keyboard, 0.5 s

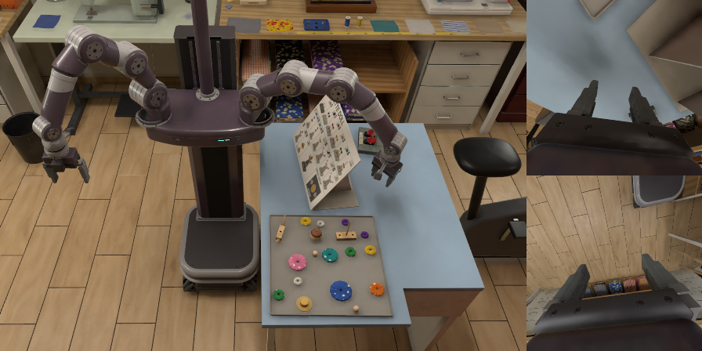R -625 1126 976, 0 100 0, 100 0 1, 94. L 464 1252 1102, 5 98 18, -71 -10 70, 57. Base. Camera 1374, 1 75 66, 100 -1 0

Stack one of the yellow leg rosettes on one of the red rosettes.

L> a22 f16 s113 k2 e19 l1 z3
